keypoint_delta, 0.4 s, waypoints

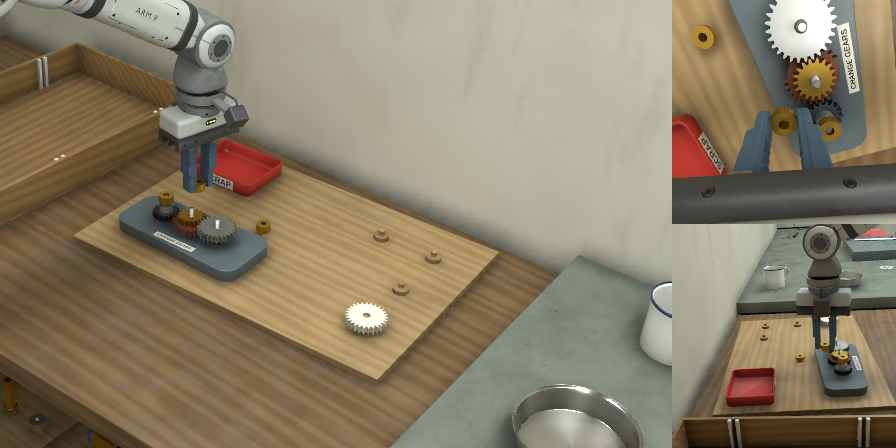R -128 851 1408, -1 100 0, -71 -1 -70, 21. Base. Camera 948, 5 54 84, 100 -9 0

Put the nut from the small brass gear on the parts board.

R504532555502500473499500528 B500500500
